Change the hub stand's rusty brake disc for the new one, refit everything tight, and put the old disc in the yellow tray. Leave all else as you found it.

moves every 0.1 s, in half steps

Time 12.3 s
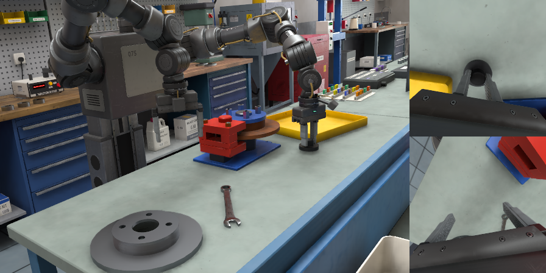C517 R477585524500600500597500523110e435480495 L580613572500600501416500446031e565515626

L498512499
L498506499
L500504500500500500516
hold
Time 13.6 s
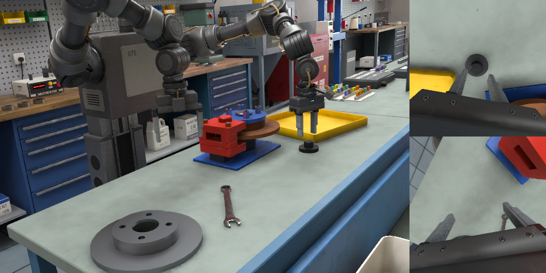C517 R477585524500600500597500523110e435480495 L578601573500600500409500458038e565509628

L459424514500570500500
L448426515500584500500
L441424517502590501500e476426524
L437426519502592501500e472426523
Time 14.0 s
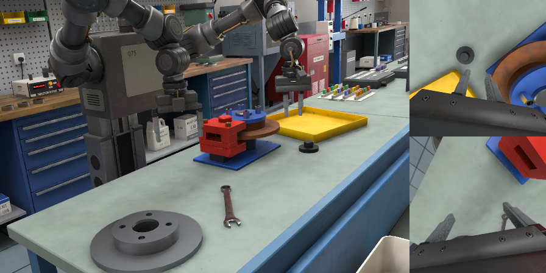C517 R477585524500600500597500523110e435480495 L567585576501600500402501519034e561494633

L431428520502594501500e470430525
L422444522500596503500e473442525
L417462524500592503500
L422480525500582500500
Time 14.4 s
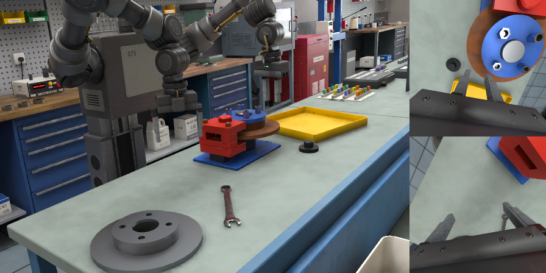C517 R477585524500600500597500523110e435480495 L550574581500600500437500578034e555481639

L434494519500566500500
L450510515502548501500
L470524509502530501500
L485532503500514503500
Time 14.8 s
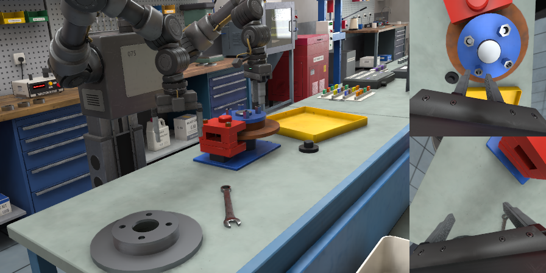C517 R477585524500600500597500523110e435480495 L541577584500600500465500594034e554479639

L494534501
L500524500500500500500
L500514500
L499506502
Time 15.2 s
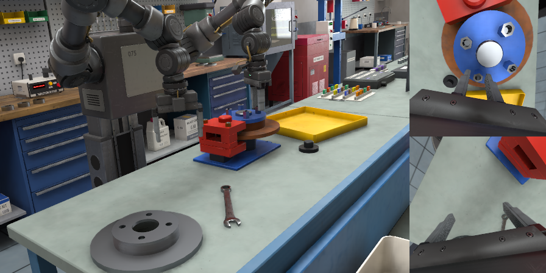C517 R477585524500600500597500523110e435480495 L540582584500600500466500594034e556482637

hold
L500502500
hold
hold
hold
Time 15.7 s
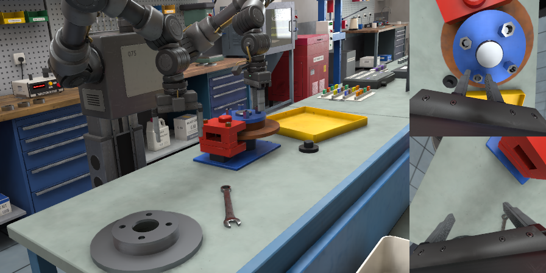C517 R477585524500600500597500523110e435480495 L540582584500600500466500594034e556483637

L500498500
L501498498500500500476
hold
hold
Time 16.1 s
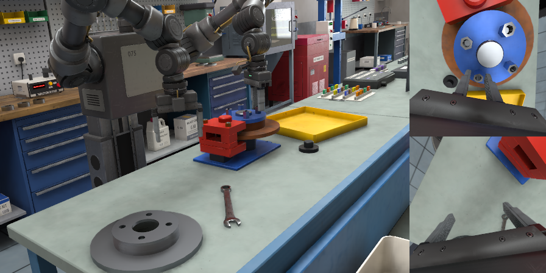C517 R477585524500600500597500523110e435480495 L540582584500600500466500594024e556483637

hold
hold
hold
L501500498500494500500
L501500498500464500500e499498502
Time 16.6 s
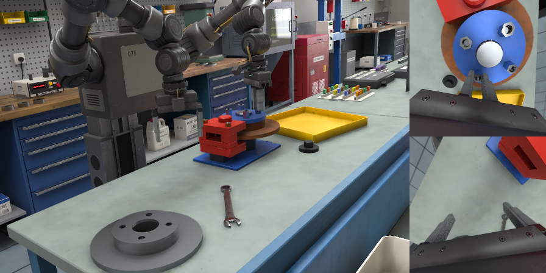C517 R477585524500600500597500523110e435480495 L540582584500600500464500593018e556483637

L501500498500428500500
L501500498500404500500
L501500498500392500500e506506502
L501500498500390500500
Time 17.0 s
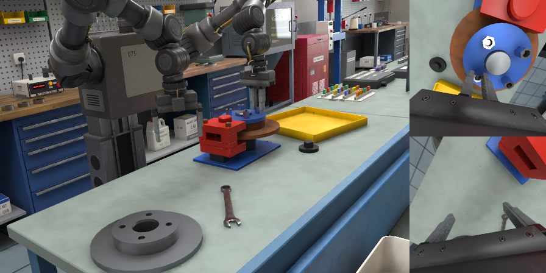C517 R477585524500600500597500523110e435480495 L540582584500600500415500553018e556484637

L501500498500388500500
L501500498500388500500e504508501
L501500498500386500500
L501500498500386500500
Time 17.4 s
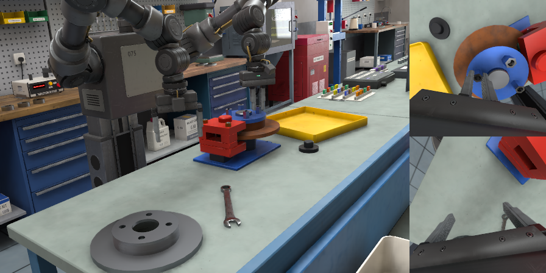C517 R477585524500600500597500523110e435480495 L540582584500600500404500473018e558486638

L501500498500388500500e504506501
L501500498500386500500
L501500498500386500500
L501500498500388500500
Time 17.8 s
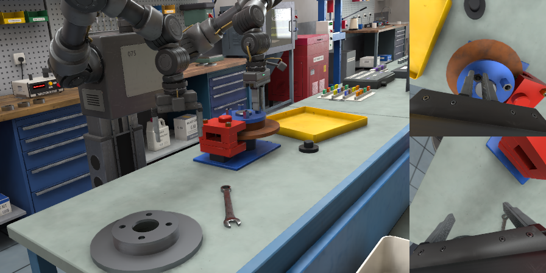C517 R477585524500600500597500523110e435480495 L540582584500600500455500411018e559488638

L501500498500386500500e503506500
L501500498500388500500
L501500498502388501500
L501500498502388501500e504506501
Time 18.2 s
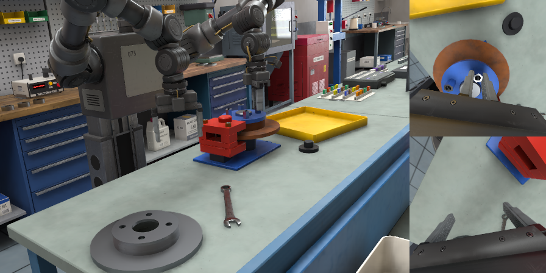C517 R477585524500600500597500523110e435480495 L540582584500600500535500406018e560490638

L501500498500386500500
L501500498500388500500
L501500498500386500500e504506501
L501500498500386500500
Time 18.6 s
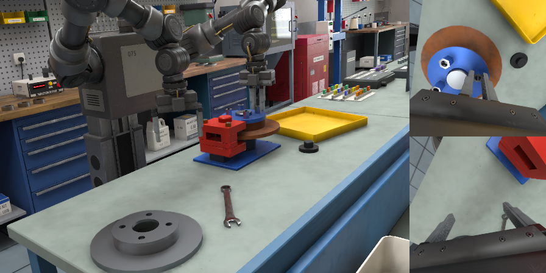C517 R477585524500600500597500523110e435480495 L540582584500600500593500464018e561491638

L501500498500388500500
L501500498500396500500e503506502
L501500498500412500510
L501500498500446500500
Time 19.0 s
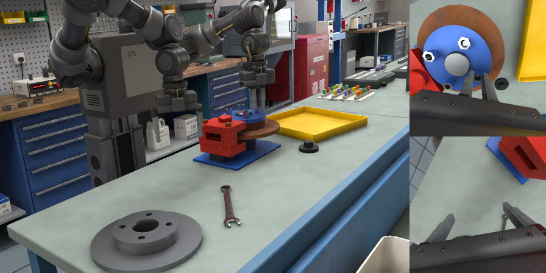C517 R477585524500600500597500523110e435480495 L540582584500600500593500537018e562492638

hold
hold
L499500502500506500500
L499500502500536500500
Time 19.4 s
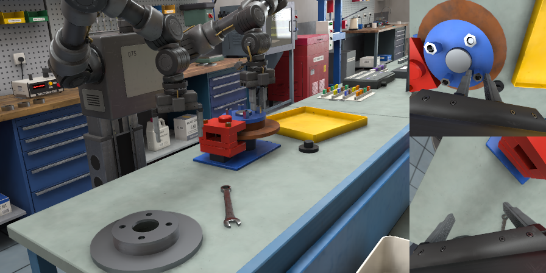C517 R477585524500600500597500523110e435480495 L541582584500600500590500544028e562493638

L499498502500570500500
L500500500500594500500e496490499
L500500500500606500500
L500500500500610500500
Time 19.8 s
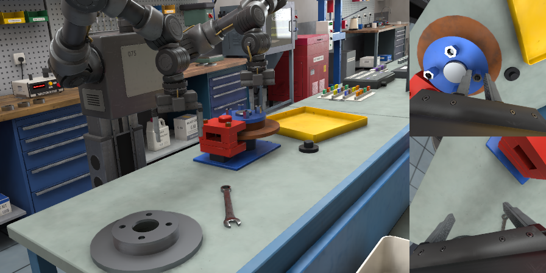C517 R477585524500600500597500523110e435480495 L540582584500600500598500481028e561491638

L500500500500610500500e494490501
L500498500500610500500
L500498500500614500500
L500500500500612500500e496490499
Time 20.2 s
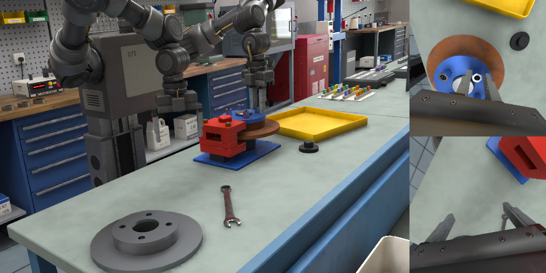C517 R477585524500600500597500523110e435480495 L541582584500600500552500414028e560490638

L500500500500610500500
L499500502500612500500
L499500502500612500500e494490501
L500500500498612499500
